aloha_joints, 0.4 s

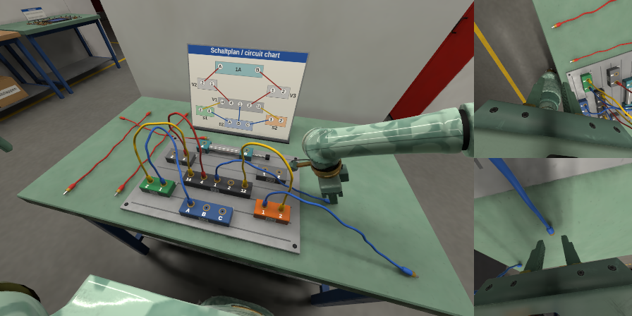R joints 108 22 -127 99 119 -100 15, 461 -208 51, 1 -46 -89, 100 2 0, 34. L joints 68 112 -43 116 155 -128 -69, 264 518 278, 1 0 -100, 82 -57 1, 34. Torso joints 346. Base. Head 12 47. Camera 141 17 502, 66 14 -74, 21 -98 0
[1.190, 1.963, -0.758, 2.016, 2.700, -2.242, -1.206, 0.30, 1.892, 0.376, -2.211, 1.734, 2.080, -1.744, 0.260, 0.31, 0.346, 0.000, 0.000, 0.000, 0.210, 0.826]

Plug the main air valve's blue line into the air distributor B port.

[1.190, 1.963, -0.758, 2.016, 2.700, -2.242, -1.205, 0.30, 1.882, 0.384, -2.206, 1.741, 2.053, -1.729, 0.256, 0.31, 0.346, 0.000, 0.000, 0.000, 0.208, 0.826]
